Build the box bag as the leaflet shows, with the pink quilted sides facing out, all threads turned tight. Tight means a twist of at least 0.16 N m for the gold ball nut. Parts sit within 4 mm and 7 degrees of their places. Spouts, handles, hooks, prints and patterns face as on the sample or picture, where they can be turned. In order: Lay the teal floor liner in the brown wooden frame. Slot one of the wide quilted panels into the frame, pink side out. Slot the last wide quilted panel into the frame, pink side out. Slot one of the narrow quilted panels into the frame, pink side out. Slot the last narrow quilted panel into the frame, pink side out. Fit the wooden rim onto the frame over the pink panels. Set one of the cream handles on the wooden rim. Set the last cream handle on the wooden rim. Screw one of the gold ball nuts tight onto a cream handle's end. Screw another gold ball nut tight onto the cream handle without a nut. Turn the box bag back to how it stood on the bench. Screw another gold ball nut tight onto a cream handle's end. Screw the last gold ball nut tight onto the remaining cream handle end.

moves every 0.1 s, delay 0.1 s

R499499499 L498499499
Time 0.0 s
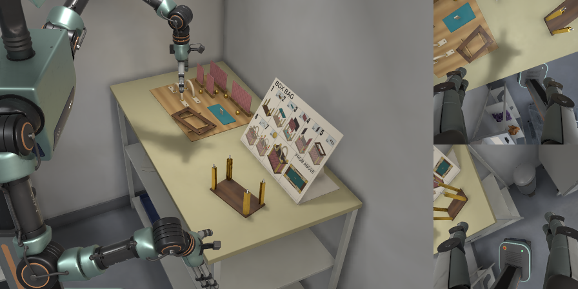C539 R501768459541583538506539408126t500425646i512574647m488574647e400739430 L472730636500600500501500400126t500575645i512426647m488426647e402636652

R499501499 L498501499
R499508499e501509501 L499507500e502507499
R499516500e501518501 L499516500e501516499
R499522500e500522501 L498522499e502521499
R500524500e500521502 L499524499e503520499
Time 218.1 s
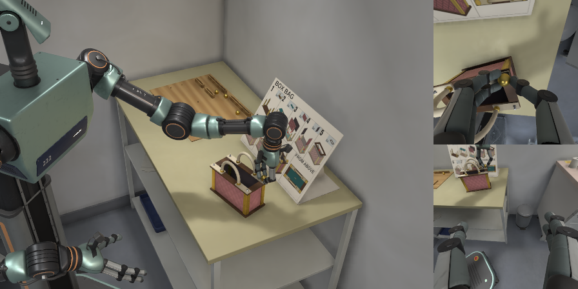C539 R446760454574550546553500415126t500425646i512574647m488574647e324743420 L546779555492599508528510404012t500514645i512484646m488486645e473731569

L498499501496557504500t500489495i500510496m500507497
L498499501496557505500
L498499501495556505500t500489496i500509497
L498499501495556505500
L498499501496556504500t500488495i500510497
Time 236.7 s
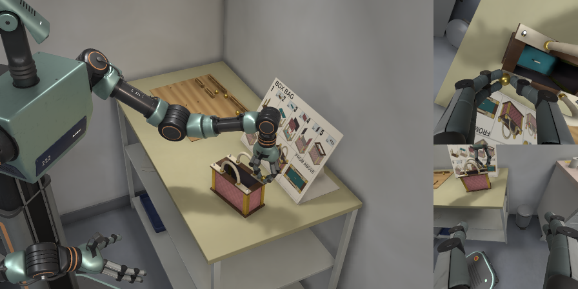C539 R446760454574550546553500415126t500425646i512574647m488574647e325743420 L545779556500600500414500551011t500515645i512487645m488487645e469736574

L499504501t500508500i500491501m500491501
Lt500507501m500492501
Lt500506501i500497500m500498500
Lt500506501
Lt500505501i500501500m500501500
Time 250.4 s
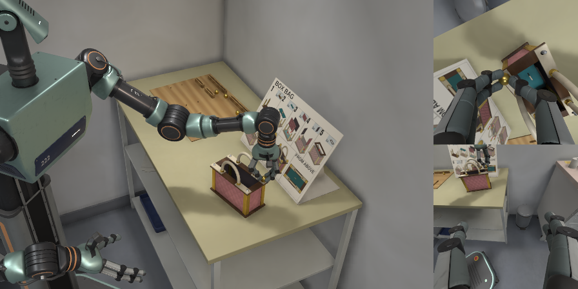C539 R445760454574550546553500415126t500425646i512574647m488574647e325743420 L545779556501600500400501504007t500512644i512489646m488488645e469736574

L499510502500544502500
L499510501500527501500
L499510501500511501500
hold
hold
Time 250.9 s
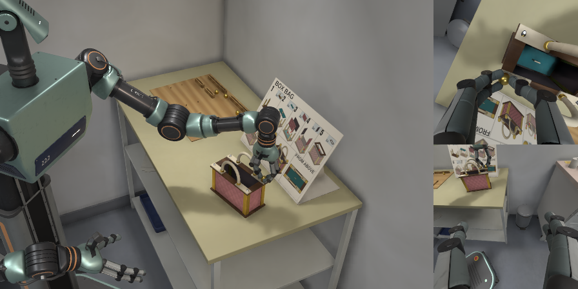C539 R445760454574550546553500415126t500425646i512574647m488574647e325743420 L545779556501600500414501551007t500512644i512489646m488488645e469736574

L499504501t500477488i500518492m500517493
L499499501t500492497i500507498m500506498
L499498501t500501500i500499500m500499500
L499499501500497500500t500502500i500498500m500498500
L498499501500478500500t500502500i500497500m500497500
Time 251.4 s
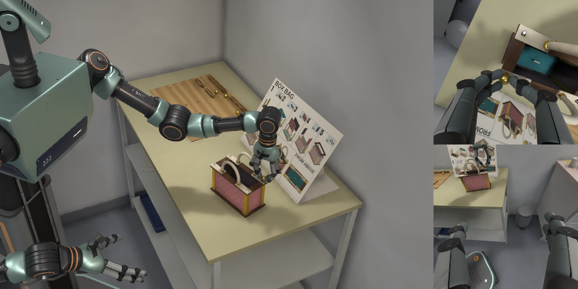C539 R446760454574550546553501415126t500425646i512574647m488574647e325743420 L545778556500600500414500551011t500515645i512487646m488487646e469736574

L498498500500459500500t500503500i500496500m500496500
L499497500500449500500t500506500i500492500m500494500
L499497500500447500500t500505500i500492500m500494500
L499498500500447500500i500495500m500496500
L499499500500447500500i500499500m500499500
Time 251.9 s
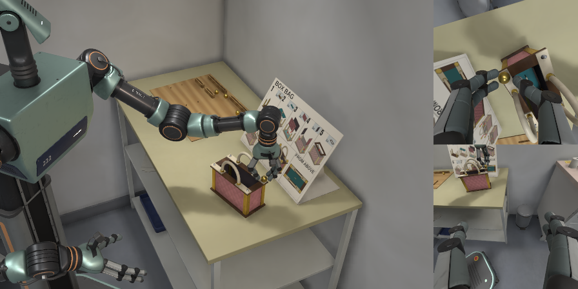C539 R446760454574550546553500415126t500425646i512574647m488574647e324743420 L545778556500600500406500465025t500521645i512479646m488479646e469736574

L500499499500447500500
L500499499500447500500
L500500500501447500500
L500501500501447500500
L500501500500446499500
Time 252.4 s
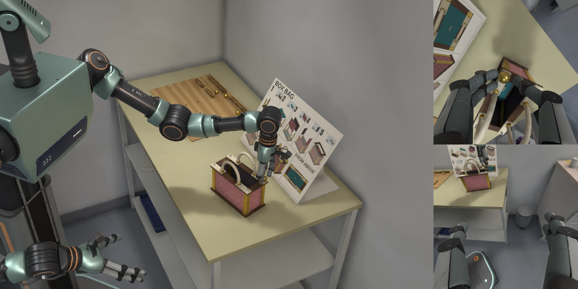C539 R446760454574550546553500415126t500425646i512574647m488574647e324743420 L545778555499600500467500406025t500521645i512479646m488479646e470736574

L500500501500450499500
L499500502500469500500
hold
hold
Lt500497500i500503500m500503500
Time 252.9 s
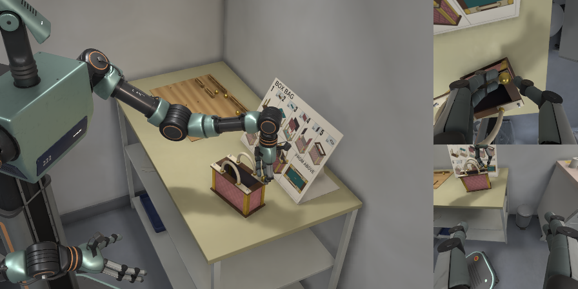C539 R446760454574550546553500415126t500425646i512574647m488574647e324743420 L546778555500600500524500403025t500521645i512479646m488480646e470736574

Lt500496500i500504500m500504500
Lt500496500i500504500
L499499500t500496500i500504500m500504500
Lt500496500i500504500m500504500
Lt500496500i500504500
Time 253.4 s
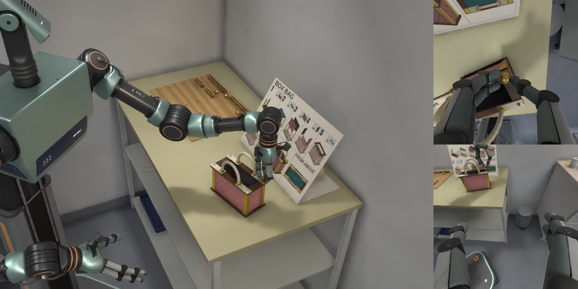C539 R446760454574550546553500415126t500425646i512574647m488574647e324743420 L546778555500600500524500403014t500516645i512484646m488485646e470736574

Lt500501500i500504500m500504500
Li500499500m500504500
Lt500499500i500501500m500499500
Lt500487495i500509496m500507497
Lt500478490i500517493m500515493
Lt500481491i500515494m500514494
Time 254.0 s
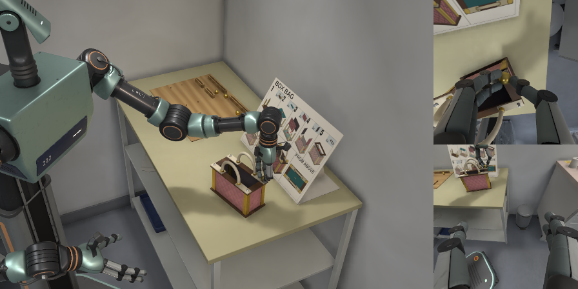C539 R446760454574550546553500415126t500425646i512574647m488574647e324743420 L546778555500600500524500403010t500514645i512486646m488487646e470736574

Lt500480490i500517493m500516493
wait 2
L499502501
L499504501
L499507501t500479489i500518492m500517492
L499510501500503500500t500476487i500520491m500519491
L498510501500521501500t500473485i500522490m500521490
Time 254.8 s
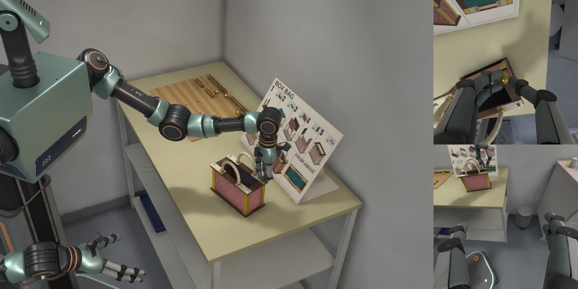C539 R445760454574550546553500415126t500425646i512574647m488574647e324743420 L546779555500600500523500403007t500512644i512487646m488488645e470736574

L498510501500541501500t500472484i500523489m500522489
L498510501500551501500
L498510501500554501500
L498509502499554501500
L498509502499551501500
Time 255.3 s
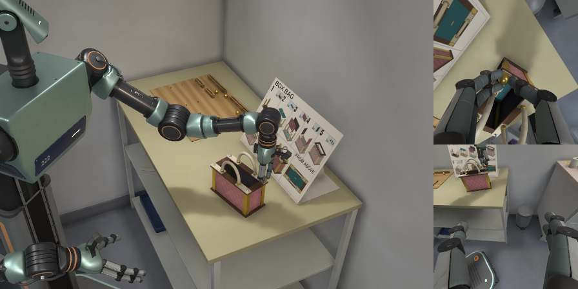C539 R445760454574550546553500415126t500425646i512574647m488574647e325743420 L545779555501600501457501410007t500512644i512487646m488489645e470736573

L499509501500533501500
L499509501500513501500
hold
hold
L499507500t500479489i500518492m500516493
